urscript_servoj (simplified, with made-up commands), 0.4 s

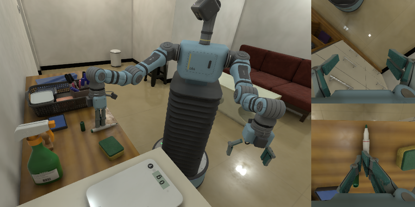R joints 64 27 46 16 -108 26, 523 -421 861, 9 3 -100, 70 71 8, 7. L joints 67 0 46 0 -113 0, 550 214 865, 0 0 -100, 0 100 0, 120. Torso joints 245. Camera 1075 -70 1349, -85 -15 -51, -22 97 8
right: servoj([1.1202, 0.4674, 0.7955, 0.2713, -1.8764, 0.4595])
right: rq_move(240)
left: servoj([1.1744, 0.0006, 0.7977, -0.0001, -1.9725, 0.0003])
left: rq_move(0)
set_torso([0.245])

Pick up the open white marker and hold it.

right: servoj([1.1604, 0.4502, 0.7753, 0.2201, -1.8944, 0.4482])
right: rq_move(172)
left: servoj([1.1718, 0.0013, 0.8063, 0.0013, -1.9775, -0.0008])
